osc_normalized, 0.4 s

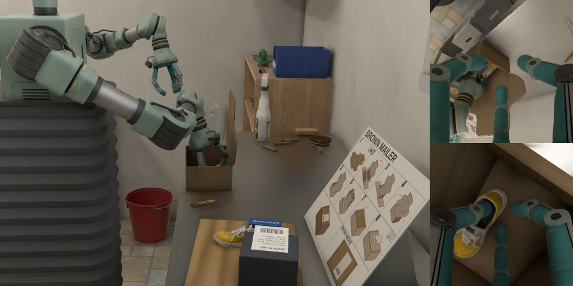R 493 74 916, 32 -16 -93, -95 -2 -33, 28, tips 0 -22 147, 19 11 147, -19 11 147. L 360 370 1125, 24 -25 -94, 30 94 -17, 46, tips 0 31 147, 27 -15 146, -27 -16 147. Base. Camera 370 -1429 1487, 8 95 -30, 100 -8 2

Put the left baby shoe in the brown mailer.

[-0.018, -0.043, 0.363, 0.014, 0.002, -0.027, 0.60, 0.000, 0.000, 0.000, 0.000, 0.000, 0.000, 0.000, 0.000, 0.000, 0.000, 0.000, 0.000, 0.000, 0.000, 0.000, 0.36, 0.000, 0.000, 0.000, 0.000, 0.000, 0.000, 0.000, 0.000, 0.000, 0.000, 0.000, 0.000]
